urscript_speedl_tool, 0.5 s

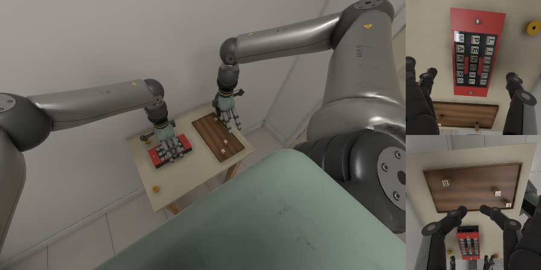R 91 546 474, 0 100 1, 53 1 -85, 21, tips 0 -20 145, 23 102 129, 0 19 147, -23 99 133. L -165 607 364, -1 100 -1, -52 1 85, 123, tips 0 69 147, 23 -95 135, 0 -72 147, -23 -95 135. Base. Head -31 56. Camera 1499, 0 83 56, 100 0 0

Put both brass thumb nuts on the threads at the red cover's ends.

speedl(in_tool([-0.032, -0.014, 0.000, 0.00, 0.00, 0.07]), a=5) # right
rq_move(193) # right
set_thumb([0.000, -0.012, 0.000]) # right
set_index([0.000, 0.000, 0.000]) # right
set_middle([0.000, 0.013, 0.000]) # right
set_ring([0.000, 0.000, 0.000]) # right
speedl(in_tool([0.010, -0.011, 0.000, 0.00, 0.00, -0.07]), a=5) # left
rq_move(12) # left
set_thumb([0.000, -0.009, -0.001]) # left
set_index([0.000, -0.009, -0.006]) # left
set_middle([0.000, 0.013, 0.001]) # left
set_ring([0.000, -0.009, -0.007]) # left
set_base([0.000, 0.000, 0.000])
set_head([0.00, 0.00])
